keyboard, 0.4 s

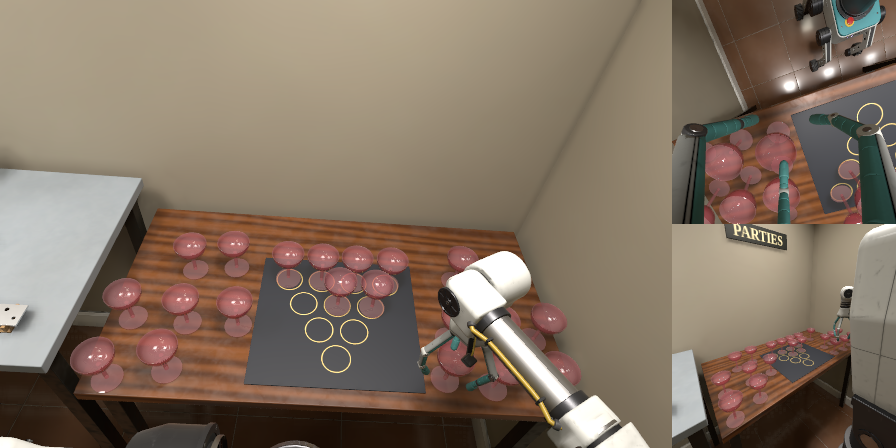R 298 820 430, 0 100 0, -64 0 77, 88, tips 0 -50 199, 44 25 199, -44 25 199. Base. Camera 1733, 5 70 71, 100 -7 0

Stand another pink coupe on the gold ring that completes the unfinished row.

> a21 r23 w8 q1
